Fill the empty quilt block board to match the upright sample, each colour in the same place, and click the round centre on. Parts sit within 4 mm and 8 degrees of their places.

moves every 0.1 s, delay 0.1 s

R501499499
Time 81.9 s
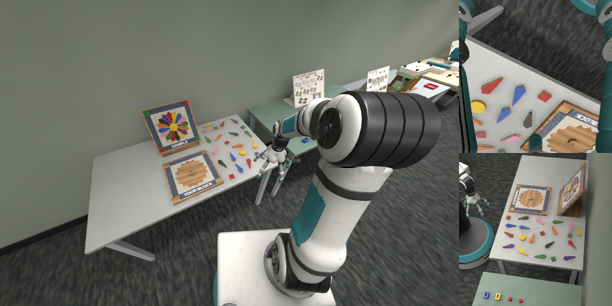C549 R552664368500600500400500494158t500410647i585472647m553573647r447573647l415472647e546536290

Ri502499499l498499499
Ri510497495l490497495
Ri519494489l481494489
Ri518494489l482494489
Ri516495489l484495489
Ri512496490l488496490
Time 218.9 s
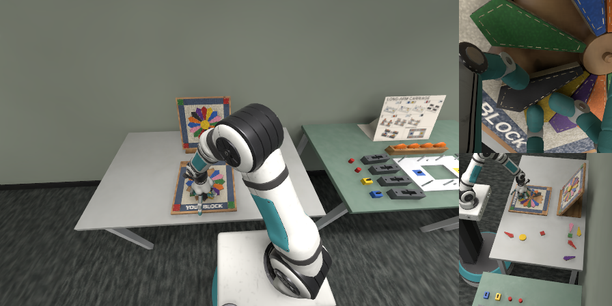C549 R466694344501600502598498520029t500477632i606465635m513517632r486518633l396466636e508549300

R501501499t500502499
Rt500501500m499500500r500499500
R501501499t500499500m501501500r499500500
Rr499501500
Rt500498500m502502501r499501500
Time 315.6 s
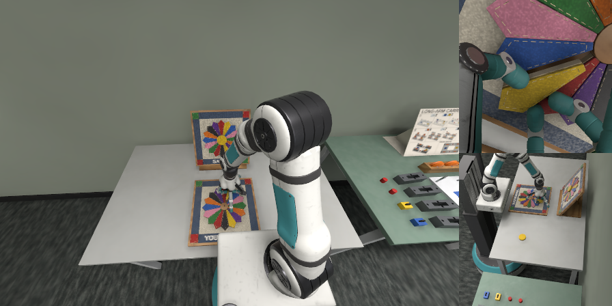C549 R499692347499600497403500523029t500477633i604466636m512517634r486519634l396466637e524543301

R498503491
R498500491
R499499494
hold
R501501499
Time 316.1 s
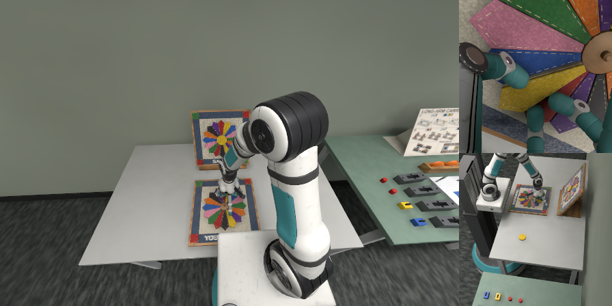C549 R497693344499600497403500523029t500476633i604466636m512517633r486519633l396466637e523543301

Rt500502499m500499500r501498499
R501501499t500501500r500499500
Rt500499500m500501500r500501500
Rm501501500r499501500
Rt500498500m501502500
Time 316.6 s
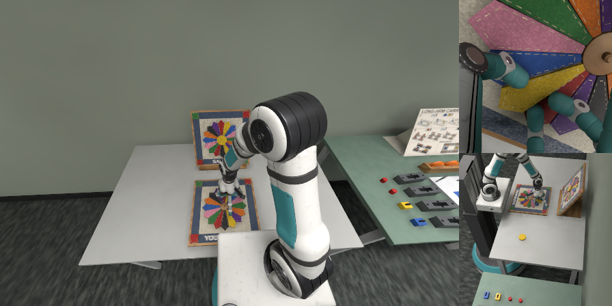C549 R497694344499600497403500523029t500476633i604466636m512517633r486519633l396466637e523543301

Rr499502500
Rt500496500m502503500r497504501
R501496500t500494500i503499498m503505500r496505500l497499498
R501494500i506498496r496505500l494498495
R501495499t500499500i507498495r498502500l493498494
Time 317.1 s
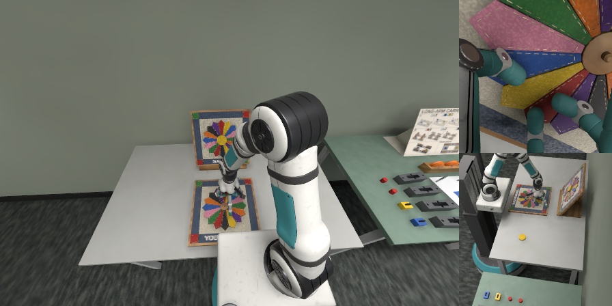C549 R498693344499600497403500523039t500471633i605465635m515521633r484522633l395466636e523543301

Ri505499495r501500500l494498495
Rr501499500
Ri503499498l498499498
R501498500
R501492500i504499496l499500499
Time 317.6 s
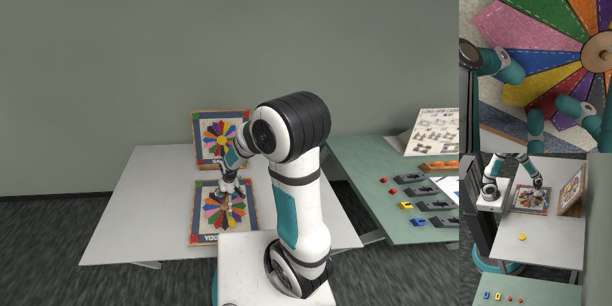C549 R498693344499600497403500523041t500471633i610464632m516523633r483523633l388464630e523542300

R501485499
R501480498501500500500
R501478499502500500500
R501482499502500499500
R501488499
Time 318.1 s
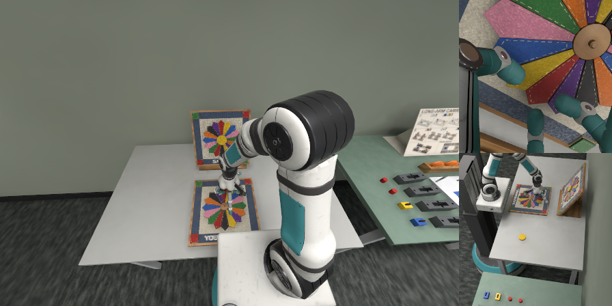C549 R498684344499600499403500523041t500471633i613464629m516523633r483523633l387464629e527539294

R501494499501500500500t500501500
hold
R501499499
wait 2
Rt500493506i496501504m504506506r496505506l504501504
Rt500477514i488504510m516521515r485521515l512504510
